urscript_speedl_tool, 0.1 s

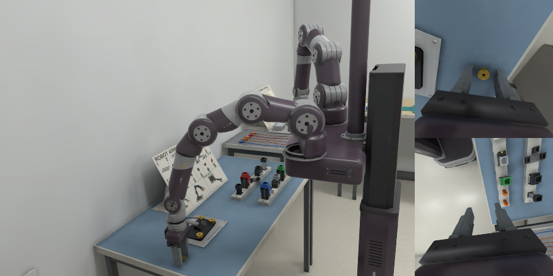R 418 508 1599, 0 100 -1, -85 0 53, 48. L -152 748 1041, 1 100 0, -32 0 -95, 48. Base. Camera 762, -2 29 96, 100 8 0

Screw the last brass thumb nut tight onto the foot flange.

speedl(in_tool([0.000, 0.000, 0.000, 0.00, 0.00, 0.00]), a=5) # right
rq_move(125) # right
speedl(in_tool([-0.003, -0.001, -0.001, 0.00, 0.00, 0.00]), a=5) # left
rq_move(124) # left
set_base([0.000, 0.000, 0.00])
